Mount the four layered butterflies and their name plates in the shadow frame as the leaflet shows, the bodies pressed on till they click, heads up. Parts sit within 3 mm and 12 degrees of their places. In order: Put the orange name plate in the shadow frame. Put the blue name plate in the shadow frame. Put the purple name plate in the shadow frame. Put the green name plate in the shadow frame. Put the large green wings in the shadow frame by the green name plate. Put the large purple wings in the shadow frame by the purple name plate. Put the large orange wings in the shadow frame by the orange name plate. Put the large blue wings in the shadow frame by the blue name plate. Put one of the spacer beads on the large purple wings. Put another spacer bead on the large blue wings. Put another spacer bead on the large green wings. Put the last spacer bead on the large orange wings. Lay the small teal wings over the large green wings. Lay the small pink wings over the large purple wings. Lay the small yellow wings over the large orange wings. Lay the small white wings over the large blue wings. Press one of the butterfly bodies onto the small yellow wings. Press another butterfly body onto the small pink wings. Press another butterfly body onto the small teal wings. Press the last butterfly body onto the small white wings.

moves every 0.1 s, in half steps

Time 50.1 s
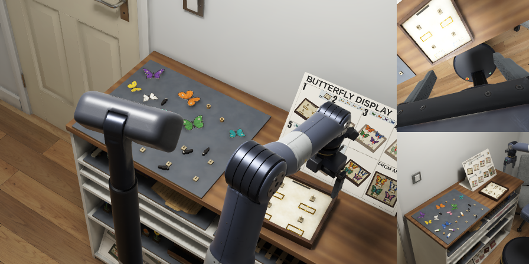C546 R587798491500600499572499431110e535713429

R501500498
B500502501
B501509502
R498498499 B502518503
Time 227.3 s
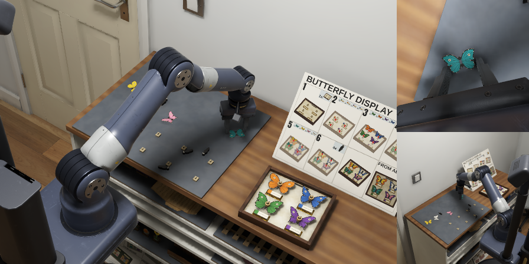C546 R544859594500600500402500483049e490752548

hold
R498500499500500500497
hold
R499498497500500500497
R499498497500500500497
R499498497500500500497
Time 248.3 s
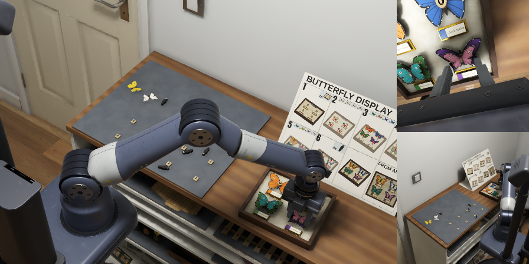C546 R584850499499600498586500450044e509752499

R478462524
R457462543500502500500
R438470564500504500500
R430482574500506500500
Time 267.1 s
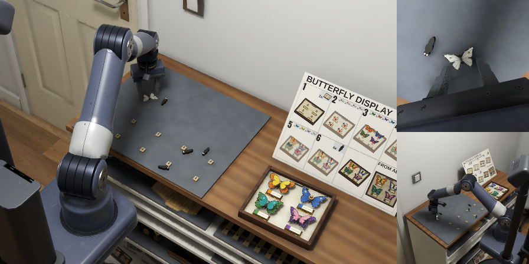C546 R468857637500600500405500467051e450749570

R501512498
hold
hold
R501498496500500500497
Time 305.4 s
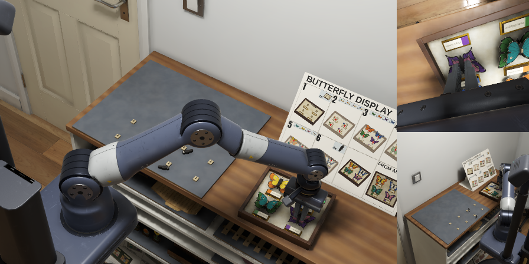C546 R586851501499600499413500550010e510753500

hold
hold
R497496501
R497488501
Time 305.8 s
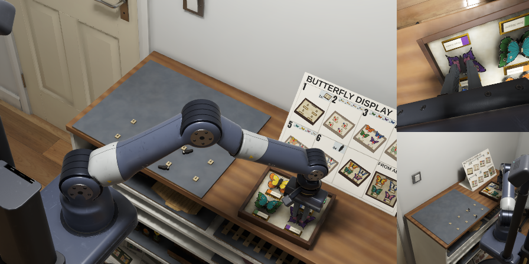C546 R585850501499600499414500551017e510753500

R495478502500498500504
R483470506
R466468517500494500500
R442474527500484500500
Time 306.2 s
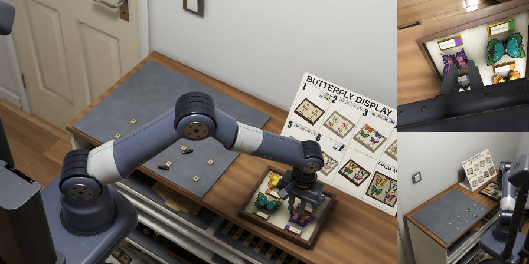C546 R580845504499600499412500547021e506748501

R423482537500472500500
R411486540500458500500
R406490543499448502500
R403494544499444502500
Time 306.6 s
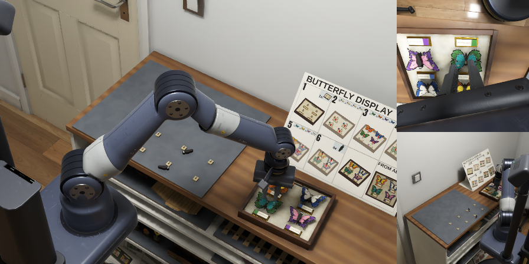C546 R561842513499600499401500516021e494735505

R407498545500446500500
R405498546500444500500
R405498544501446503500
R406500543501446503500
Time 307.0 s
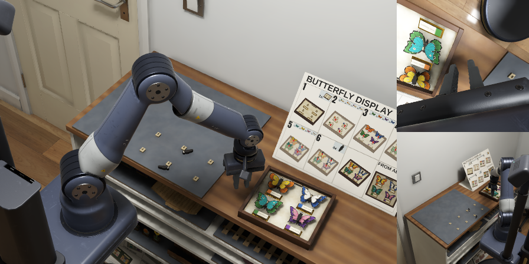C546 R540842523500600499404499474021e482726509

R408500543500446500500
R406500543500446500500
R405498544502446501500
R408498543501446503500
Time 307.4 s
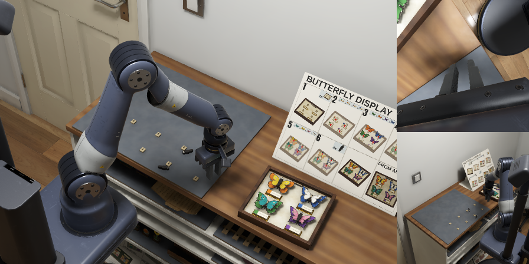C546 R523842532500600499419500441021e470720512

R405500544501444503500
R405500544502444501500
R407500545502446501500
R410504544500446500500
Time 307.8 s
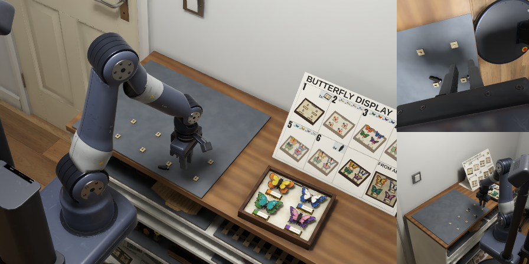C546 R500842543500600499456500410021e458716514

R413512541499450502500
R421520538501460503500
R438528532502474501500
R458532520502486501500
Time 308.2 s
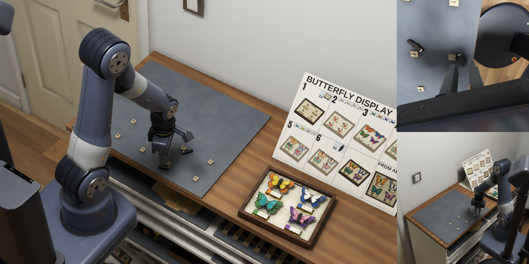C546 R484847551501600499482499402021e453716518

R479530511501494503500
R494522504
R498514499
hold
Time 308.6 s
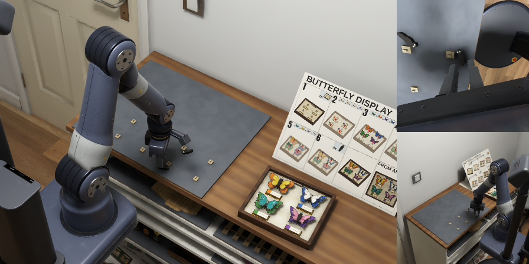C546 R482851552500600500483500401021e456717523

hold
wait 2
R503500499
hold
R503500499
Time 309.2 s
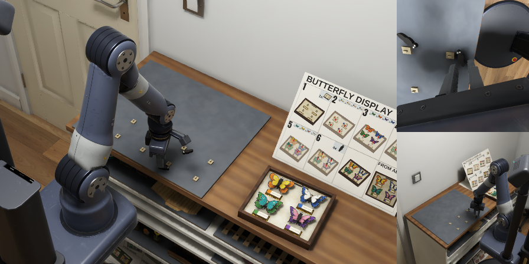C546 R483851551500600500483500401021e456717523

hold
hold
R499508497
R497516497501502498500
R496518499
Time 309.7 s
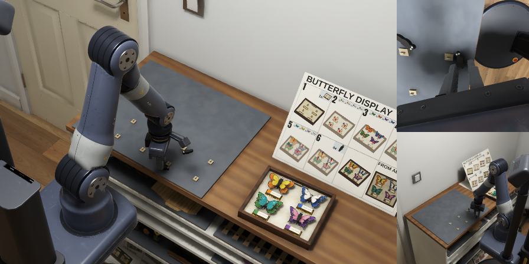C546 R482854551500600500482500402021e457718524

R496518499
R499516497
R501514498
R500510496
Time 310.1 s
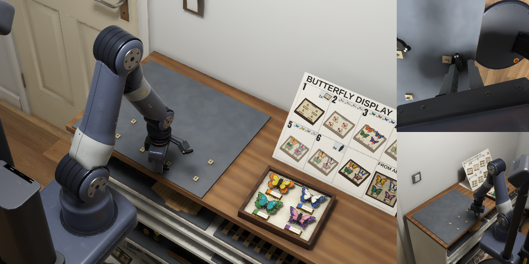C546 R482857551500600500482500402021e460720527

R499504491
R501500487
R499500487
R498500489
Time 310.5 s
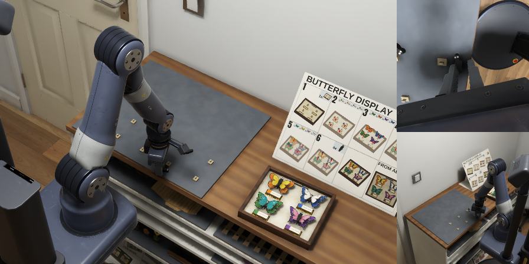C546 R482858549500600500482500402021e460720527

R499500491
R504498495
R504496500
hold
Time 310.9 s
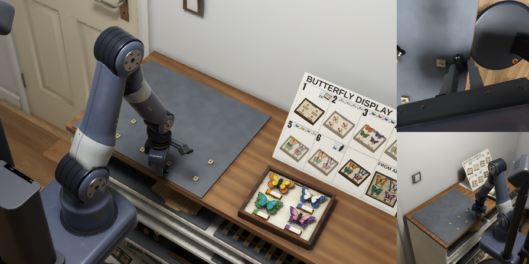C546 R482857548500600500482500402021e460720526

hold
R500500500
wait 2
R503500499500504500500
R506500500500506500496
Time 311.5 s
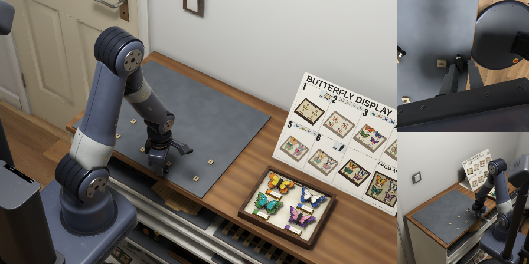C546 R482857548500600500481500402021e460720526

R508500501500508500500
R506498500500510500500
R504498500500508500500
R504500500500506500500
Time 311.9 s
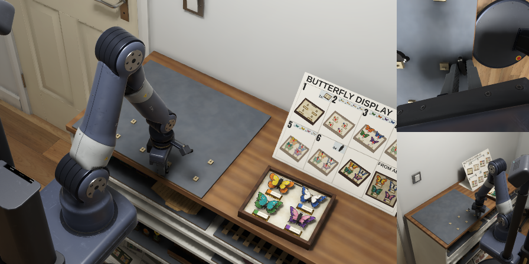C546 R484857548500600500475500403017e461720526

R503500499
hold
R500498500500500500483
hold
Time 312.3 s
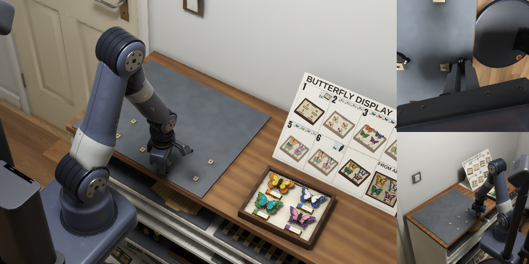C546 R484857548500600500474500404011e461720526

R501500498
hold
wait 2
R498490499
R501478498
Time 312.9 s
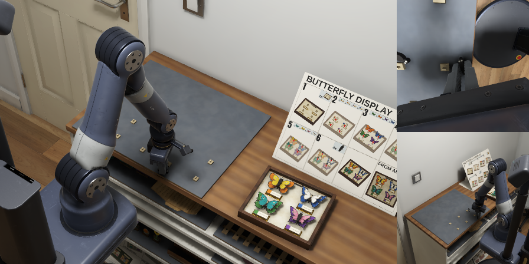C546 R484857548500600500474500404010e460720525

R511460494500496500500
R529448488500490500500
R554448476500476500500
R578460466500462500500
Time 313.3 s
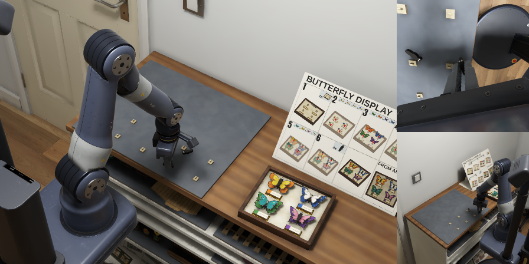C546 R491847545500600500483500401010e456716517

R591474460498454499500
R598482459498450499500
R600490458498448499500
R601496456499448497500
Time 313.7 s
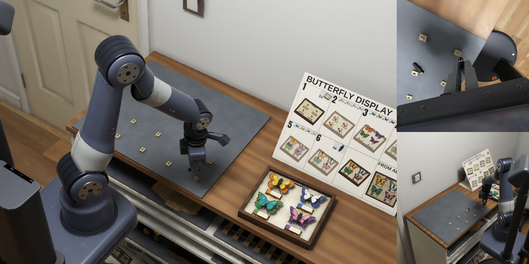C546 R511842537499600500519501402010e463717513

R601500456499448497500
R598500457498450499500
R598500457498448499500
R598500457499448497500
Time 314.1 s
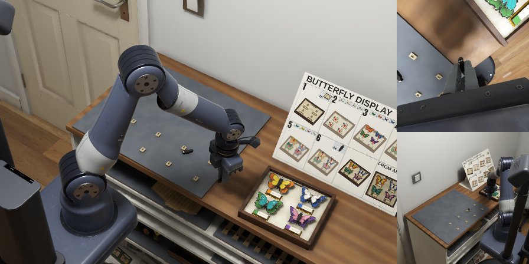C546 R533842527499600500555501417010e476723511

R598502457501448498500
R596504458501450498500
R588508461499456497500
R577512468498464499500
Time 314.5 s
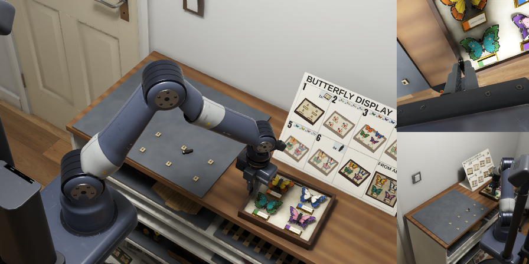C546 R554843518500600500582501443010e489731507

R556516477498478499500
R536520484
R518518492501498498500
R505512498
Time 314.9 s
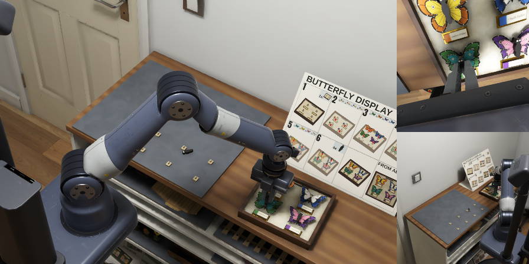C546 R563847514499600500587500451010e496737506

R500506500
hold
hold
R498498499
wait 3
R496498500
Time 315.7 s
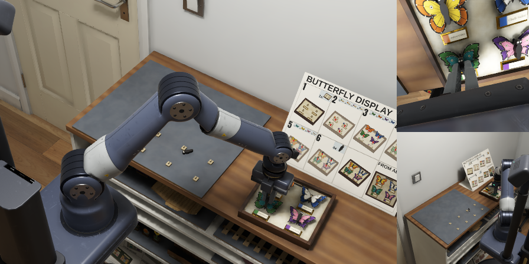C546 R563848514500600500587500451010e497737506

hold
hold
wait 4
R500500500
R500502500
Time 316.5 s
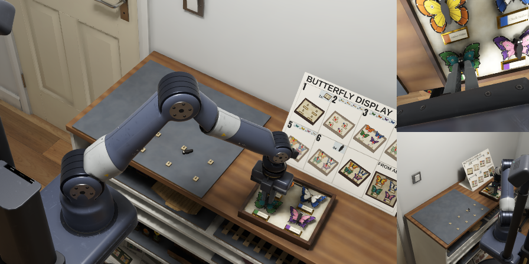C546 R563848514500600500587500451010e496737506

R498504499501502498500
R498504499
R500502500
R500504500
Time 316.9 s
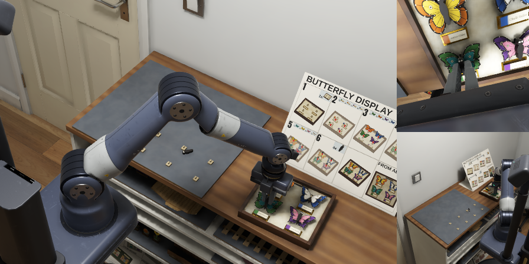C546 R563849514501600500587500451010e497737506

R497504501
R497504501
R498502499
R498502499
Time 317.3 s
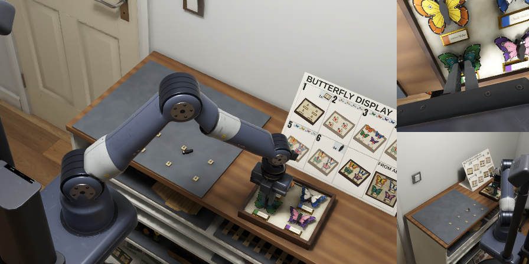C546 R563850514501600500587500451010e497738506

R498502499
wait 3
R498500499
R498502499
R498504499
R498506499
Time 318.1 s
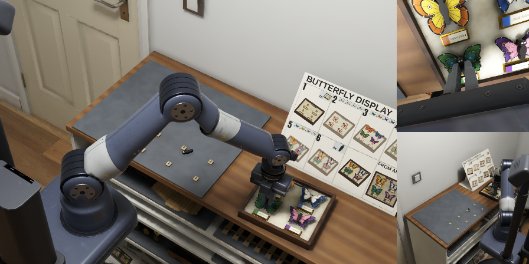C546 R563851514501600501587500451010e497738506

R498508499
R498510499
R498512499
hold
R498514499
R498514499
R498516499
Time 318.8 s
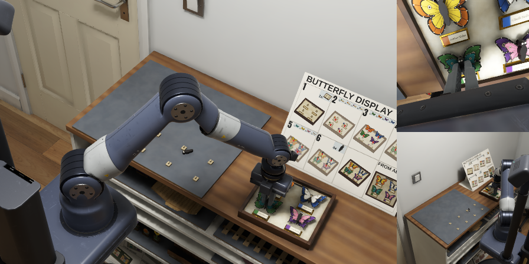C546 R563851514501600501587500451010e498738506

R500500500
hold
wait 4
R498500499
hold
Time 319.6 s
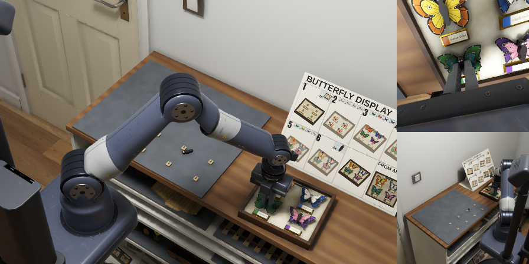C546 R563851514500600500587500451010e498738506

R499498497
hold
hold
R498496499
hold
hold
hold
R498494499
hold
R498498499
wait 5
R498498499500500500510
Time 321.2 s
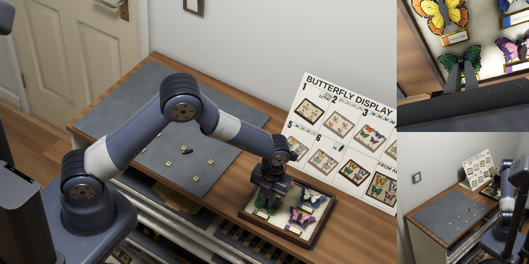C546 R563851514500600500587500451010e498738506

R498498499501500498507
hold
hold
R500498500
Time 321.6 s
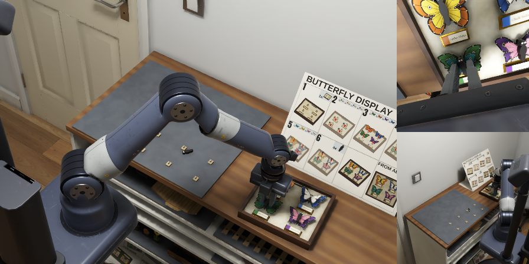C546 R563851514501600501587499451017e497738506

R500490500
R497482501500500500504
R488474508
R477470521500502500500
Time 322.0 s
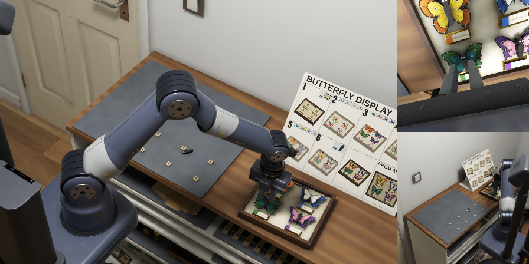C546 R562847515501600501587499451021e495736506

R459472540500510500500
R442480555499518502500
R432486564501524503500
R428490568502528501500
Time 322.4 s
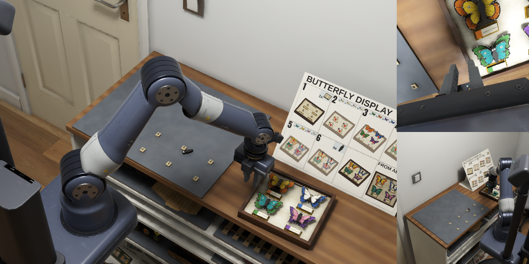C546 R549843528501600501578500438021e487730511

R428494568500528500500
R425496570499528502500
R425498571501528503500
R427500570502528501500
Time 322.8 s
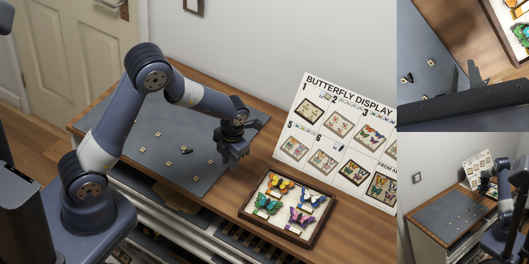C546 R535842542501600500565499424021e478725517

R427500570502530501500
R427500572501530503500
R425504570501530503500
R431510567502528501500
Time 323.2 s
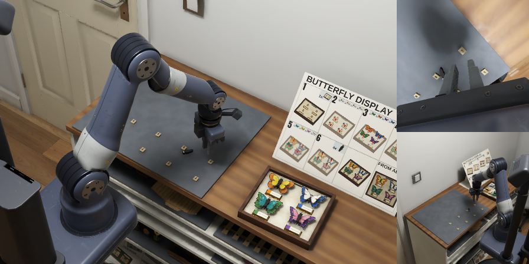C546 R517843559501600500544500410021e470723524

R438520559502524501500
R449528549499518502500
R466530532499510502500
R481530516502506501500
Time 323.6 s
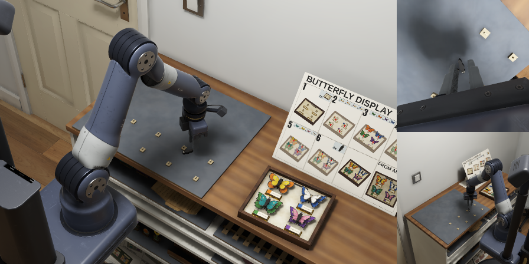C546 R508848569500600499534499406021e468725531

R493522506502502501500
R497514501
R501506498
R501502498
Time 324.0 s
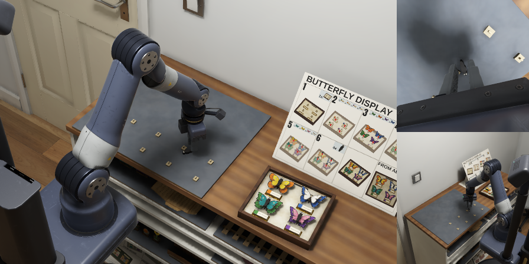C546 R507852569500600500533500406021e469726533

hold
hold
R499506497
R500514496500498500500
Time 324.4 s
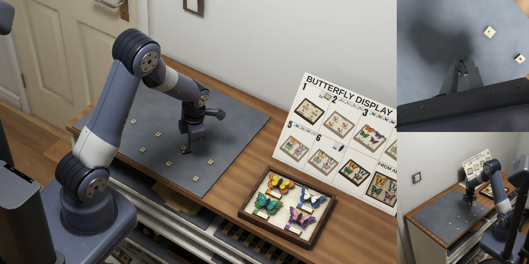C546 R507853569500600500533500406021e470727534

R500518496
R499518497
R499516497
R499512497
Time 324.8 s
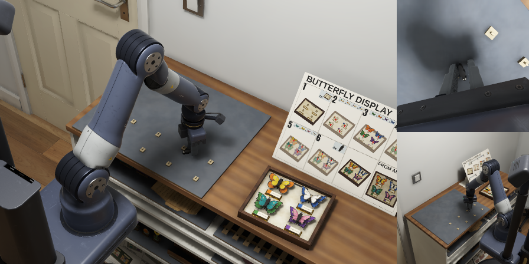C546 R507857569500600500534500406021e472728535

R498508495
R495504491
R494500487
R494498487
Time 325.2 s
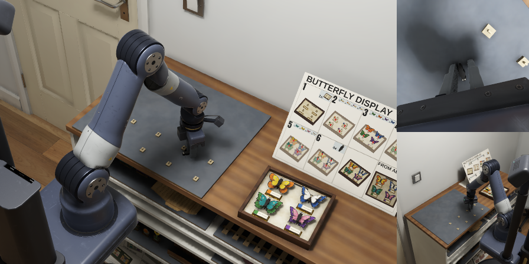C546 R506858567500600500534500406021e472728535

R494498487
R494500487
R494500489
R495498491
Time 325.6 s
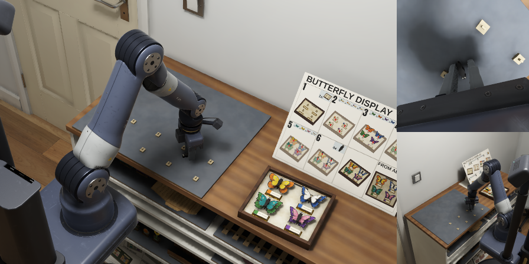C546 R505858565500600500534500406021e471728534

R495498496
R494498500
hold
R498498499
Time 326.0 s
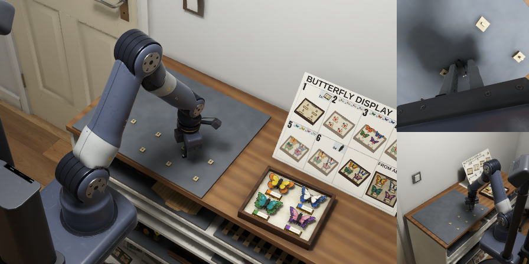C546 R504857565500600500534500406021e471727534

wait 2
R498498499500498500500
R498498499500494500500
R496500499500492500500
R496500500500492500497
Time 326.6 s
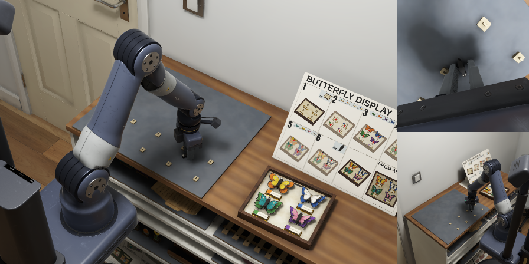C546 R504857565500600500537500407021e470727534

R496498500500492500500
R496498499
hold
hold
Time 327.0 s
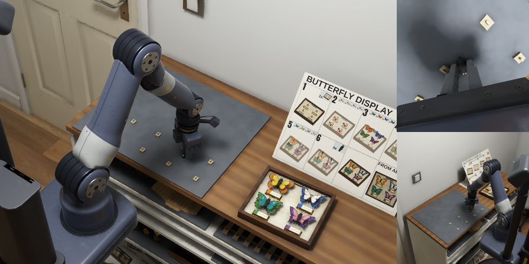C546 R503857565500600500541500409018e470727534

R501500498500500500482
hold
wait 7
R501500498
hold
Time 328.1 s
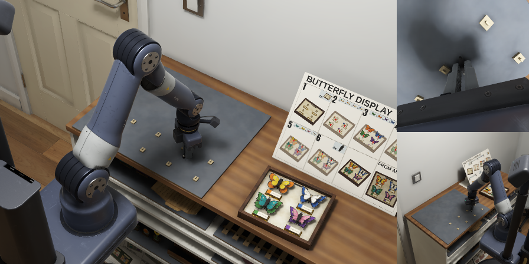C546 R503857565500600500541500409010e470727534

hold
hold
R500490500
R501478498
R511462494503504499500
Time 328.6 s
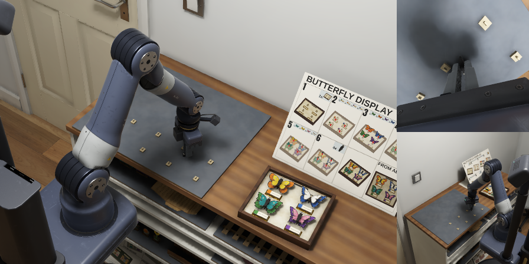C546 R503855565500600499541500409010e469726533

R525448486502510501500
R546450475500530500500
R569460467498550499500
R579472462500560500500
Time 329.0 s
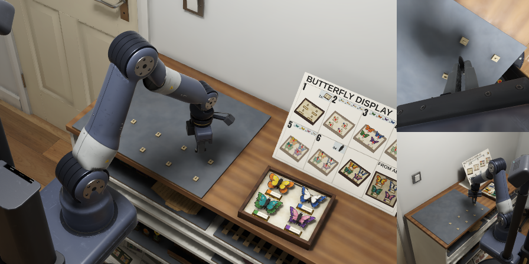C546 R513845560500600500519500402010e468723526

R579482462500566500500
R580490460500568500500
R582494461498566499500
R579496462498566499500
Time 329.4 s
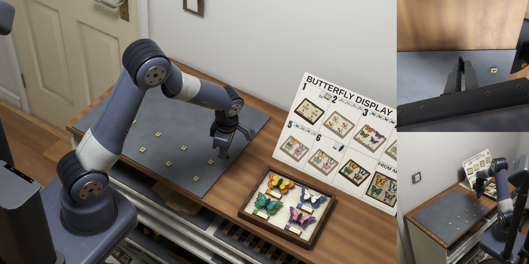C546 R533842551500600500463499407010e476726522

R579498462500568500500
R580500460500568500500
R580500460500566500500
R579498462500566500500
